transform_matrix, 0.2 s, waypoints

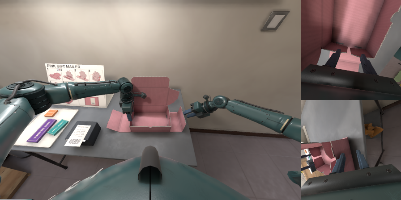R 505 -231 52, 25 56 -79, 0 -81 -58, 35. L 483 115 83, -3 -1 -100, -100 0 3, 61. Base. Head 0 44. Camera 110 -1 564, 72 0 -69, 0 -100 0
right matrix: 0.969 -0.002 0.246 0.505 -0.144 -0.815 0.562 -0.231 0.199 -0.580 -0.790 0.052; gripper: 0.035
left matrix: 0.003 -0.999 -0.032 0.483 -1.000 -0.003 -0.007 0.115 0.007 0.033 -0.999 0.083; gripper: 0.061
base: 0.000 0.000 0.000
head: -0.001 0.768

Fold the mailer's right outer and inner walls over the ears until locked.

right matrix: 0.948 -0.003 0.317 0.505 -0.182 -0.825 0.536 -0.216 0.260 -0.566 -0.782 0.066; gripper: 0.048
left matrix: 0.002 -0.999 -0.043 0.479 -1.000 -0.001 -0.004 0.116 0.004 0.043 -0.999 0.069; gripper: 0.062
